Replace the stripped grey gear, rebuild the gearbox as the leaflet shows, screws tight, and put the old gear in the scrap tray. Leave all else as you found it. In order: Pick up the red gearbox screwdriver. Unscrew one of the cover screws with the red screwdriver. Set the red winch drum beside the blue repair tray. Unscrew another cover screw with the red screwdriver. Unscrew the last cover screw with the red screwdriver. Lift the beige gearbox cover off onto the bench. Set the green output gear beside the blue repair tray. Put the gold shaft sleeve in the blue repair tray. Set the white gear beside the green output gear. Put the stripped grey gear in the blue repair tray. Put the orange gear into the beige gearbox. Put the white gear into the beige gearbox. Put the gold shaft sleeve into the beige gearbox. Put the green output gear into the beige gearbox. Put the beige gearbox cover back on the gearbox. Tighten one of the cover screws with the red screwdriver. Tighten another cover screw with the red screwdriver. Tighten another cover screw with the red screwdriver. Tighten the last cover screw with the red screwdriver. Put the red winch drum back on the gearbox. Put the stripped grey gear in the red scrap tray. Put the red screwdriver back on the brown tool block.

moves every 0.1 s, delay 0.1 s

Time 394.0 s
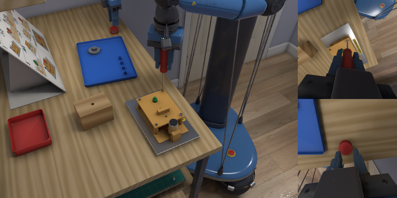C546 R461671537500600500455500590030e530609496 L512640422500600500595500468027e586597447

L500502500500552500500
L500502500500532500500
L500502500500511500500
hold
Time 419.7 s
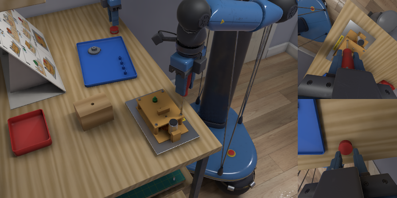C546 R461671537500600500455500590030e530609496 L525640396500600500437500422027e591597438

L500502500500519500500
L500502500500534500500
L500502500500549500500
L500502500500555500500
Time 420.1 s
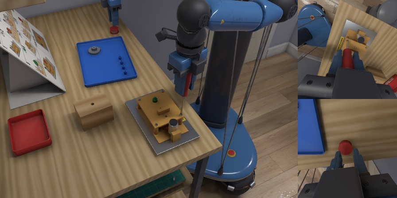C546 R461671537500600500455500590030e530609496 L525640396500600500416500445027e591597438

L501502500500556500500
L501502500500556500500
L500502500500556500500
L500502500500556500500
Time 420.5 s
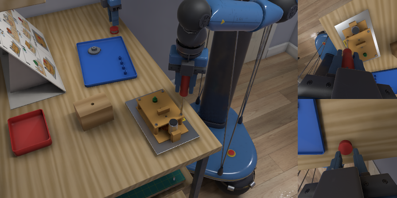C546 R461671537500600500455500590030e530609496 L525640396500600500403500526027e591597438

L500502500500556500500
L500502500500556500500
L500502500500556500500
L500502500500556500500
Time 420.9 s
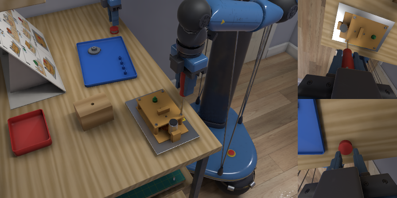C546 R461671537500600500455500590030e530609496 L525640396500600500455500590027e591597438

L500502500500555500500
L500502500500555500500
L500502500500556500500
L500502500500556500500
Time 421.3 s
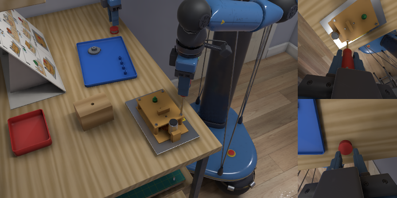C546 R461671537500600500455500590030e530609496 L525640396500600500537500593027e591597438

L500502500500556500500
L500502500500556500500
L500502500500556500500
L500502500500556500500
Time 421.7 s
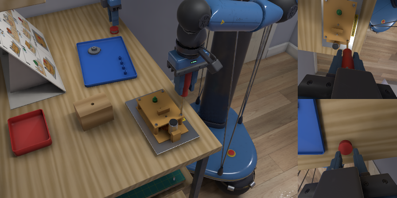C546 R461671537500600500455500590030e530609496 L525640395500600500594500533027e591597437

L500502500500556500500
L500502500500556500500
L500502500500552500500
L500502500500532500500
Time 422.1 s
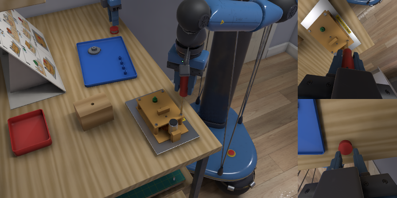C546 R461671537500600500455500590030e530609496 L525640395500600500587500451027e591597437

L500502500500512500500
hold
hold
L501498500500497500500
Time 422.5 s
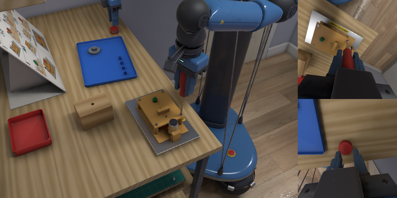C546 R461671537500600500455500590030e530609496 L525640395500600500570500429027e591597437

L501495500500491500500
L500495500500473500500
L500497500500453500500
L501499500500445500500
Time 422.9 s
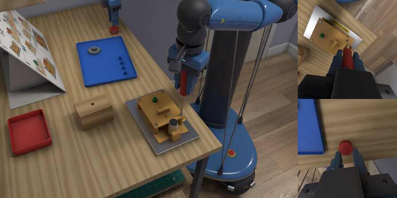C546 R461671537500600500455500590030e530609496 L525639395500600500584500445027e591597437

L501499500500444500500
L500499501500444500500
L500500501500443500500
L500500500500443500500
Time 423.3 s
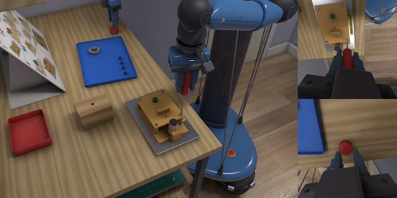C546 R461671537500600500455500590030e530609496 L525638395500600500596500528027e591597437

L500500500500444500500
L500499500500444500500
L500499500500443500500
L500499500500443500500
